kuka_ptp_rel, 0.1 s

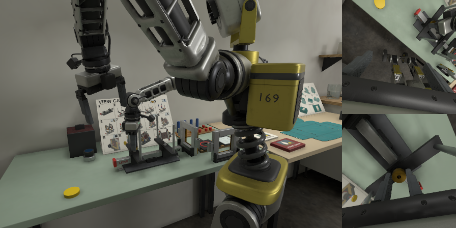R joints 85 -2 -106 68 -89 73 -148, 460 56 99, 0 0 -100, -61 80 0, 30. L joints 5 130 -1 130 -46 57 27, 322 275 321, 13 -23 -97, -1 -97 23, 110. Torso joints 468. Base. Camera -161 613 450, 58 -78 -24, -80 -60 -1

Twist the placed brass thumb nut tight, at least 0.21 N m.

R: PTP_REL {A1 0.00, A2 0.01, A3 0.00, A4 0.00, A5 0.00, A6 0.00, A7 -0.17}
R: GRIP(22.9)
